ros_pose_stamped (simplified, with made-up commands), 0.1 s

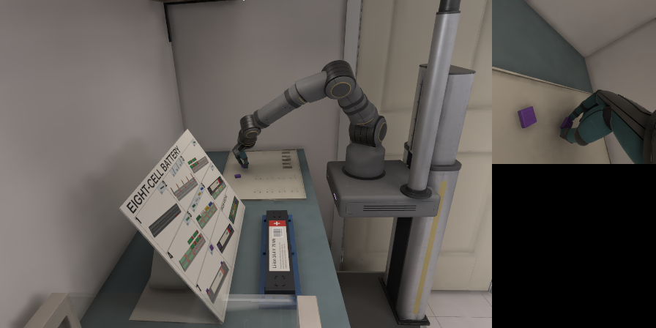R 501 -48 889, -19 -16 -97, 64 -77 0, 9, tips 12 24 105, 13 54 106, 5 36 62. Base. Camera 373 1068 1389, 10 -91 -41, -100 -8 -6
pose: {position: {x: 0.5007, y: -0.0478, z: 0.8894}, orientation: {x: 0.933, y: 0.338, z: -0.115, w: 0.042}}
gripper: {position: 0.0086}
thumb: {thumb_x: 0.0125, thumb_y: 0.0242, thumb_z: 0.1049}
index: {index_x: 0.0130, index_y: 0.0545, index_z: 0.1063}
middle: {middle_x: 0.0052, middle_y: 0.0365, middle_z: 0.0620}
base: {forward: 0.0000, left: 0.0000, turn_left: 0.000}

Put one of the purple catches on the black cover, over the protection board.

pose: {position: {x: 0.5004, y: -0.0470, z: 0.9112}, orientation: {x: 0.933, y: 0.338, z: -0.115, w: 0.042}}
gripper: {position: 0.0000}
thumb: {thumb_x: 0.0134, thumb_y: 0.0310, thumb_z: 0.1029}
index: {index_x: 0.0137, index_y: 0.0476, index_z: 0.1043}
middle: {middle_x: 0.0052, middle_y: 0.0364, middle_z: 0.0594}
base: {forward: -0.0001, left: 0.0000, turn_left: 0.000}
